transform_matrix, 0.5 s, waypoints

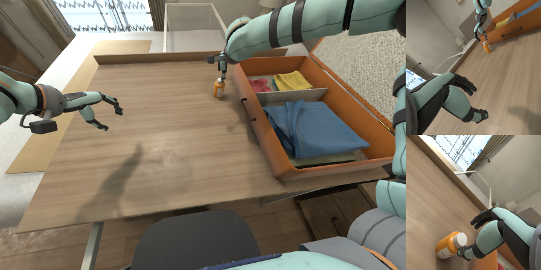R 660 -169 110, 11 -1 -99, 99 -9 11, 52, tips 13 7 104, 18 71 105, 3 72 105. L 454 202 124, 1 -17 -99, -85 52 -10, 44, tips 12 -11 105, 18 -67 105, 4 -68 105. Base. Head -9 46. Camera 170 -10 429, 54 -11 -84, -15 -99 3
right matrix: 0.089 0.990 0.105 0.660 0.996 -0.088 -0.011 -0.169 -0.001 0.106 -0.994 0.110; gripper: 0.052; thumb: 0.013 0.007 0.104; index: 0.018 0.071 0.105; middle: 0.003 0.072 0.105
left matrix: -0.532 -0.846 0.012 0.454 -0.835 0.523 -0.171 0.202 0.138 -0.101 -0.985 0.124; gripper: 0.044; thumb: 0.012 -0.011 0.105; index: 0.018 -0.067 0.105; middle: 0.004 -0.068 0.105
base: 0.000 0.000 0.000
head: -0.149 0.798

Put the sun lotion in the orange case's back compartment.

right matrix: 0.089 0.991 0.104 0.659 0.996 -0.088 -0.008 -0.169 0.001 0.104 -0.995 0.104; gripper: 0.053
left matrix: -0.526 -0.851 0.007 0.454 -0.839 0.517 -0.170 0.200 0.141 -0.095 -0.985 0.124
